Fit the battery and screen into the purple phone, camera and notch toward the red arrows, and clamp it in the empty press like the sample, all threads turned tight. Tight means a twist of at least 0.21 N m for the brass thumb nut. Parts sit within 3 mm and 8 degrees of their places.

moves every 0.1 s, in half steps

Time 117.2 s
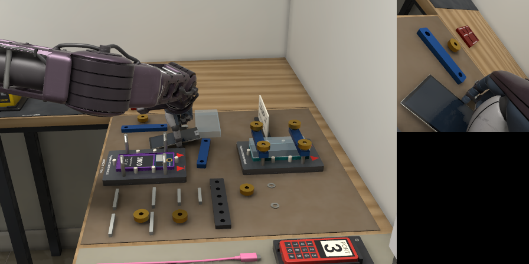C529 R484631483510599503483499598038t512504605i512574605m505537558r492535551l482534546e462564402

Ri500502500m500500502r500500502l500500501
R496498500499500497500m500500503
R492500498500500496500m500500504l500500501
R489500499501502494500r500500502l500500501
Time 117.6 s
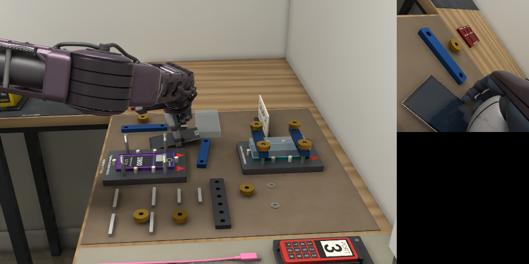C529 R483631483511599503483499598040t513503605i512575605m505536560r492534553l482534547e462564402

R490500498503502495500l500500501
R492498498502502496500m500500501l500500501
Rr500499501l501499502
hold
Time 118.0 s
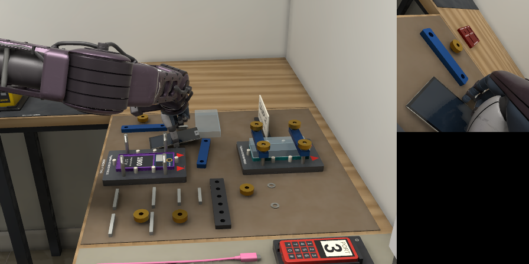C529 R482631483514599504484499599040t513503605i512575605m505536562r492534555l482533549e462563401

hold
R499500502l500500501
R499502502t500504500i500496500
Re501494503
Rt500504500i500496500
